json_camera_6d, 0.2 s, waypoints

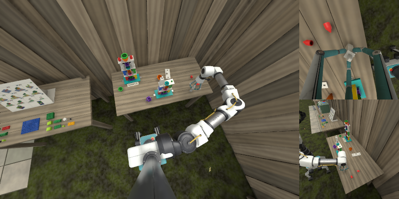R 490 -137 1115, 1 36 93, -55 78 -30, 26, tips 0 -17 198, 18 9 199, -18 9 199. Base. Camera 1081, -1 -36 -93
{"arm": {"position": [0.490, -0.137, 1.115], "rotation": [0.834, 0.512, -0.207, -0.552, 0.780, -0.295], "gripper": 0.026, "thumb": [0.000, -0.017, 0.198], "index": [0.018, 0.009, 0.199], "middle": [-0.018, 0.009, 0.199]}, "base": [0.000, 0.000, 0.000]}

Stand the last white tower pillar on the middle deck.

{"arm": {"position": [0.491, -0.137, 1.115], "rotation": [0.831, 0.519, -0.201, -0.557, 0.776, -0.295], "gripper": 0.011, "thumb": [0.000, -0.004, 0.194], "index": [-0.002, -0.001, 0.191], "middle": [0.002, -0.002, 0.191]}, "base": [0.000, 0.000, 0.000]}
